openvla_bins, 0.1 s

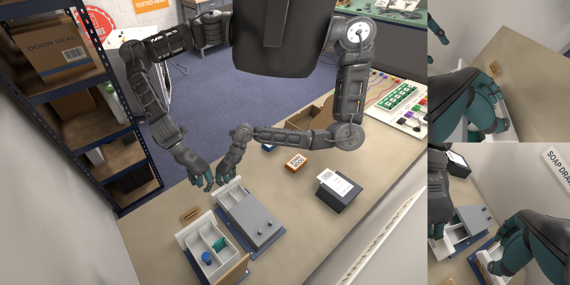R -47 144 698, 5 87 48, 85 22 -48, 40, tips 15 20 125, 24 74 126, 6 74 125, -10 40 66. L 60 159 864, 19 80 57, 81 -45 37, 37, tips 15 -21 124, 23 -73 125, 6 -73 125, -10 -41 65. Base. Camera 1602, -6 -69 -72

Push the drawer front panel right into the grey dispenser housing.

128 128 128 128 128 128 106 128 128 128 128 128 128 128 128 128 128 128 128 134 134 123 128 128 128 117 128 128 128 128 128 128 128 128 128 128 128 128 128 128 128
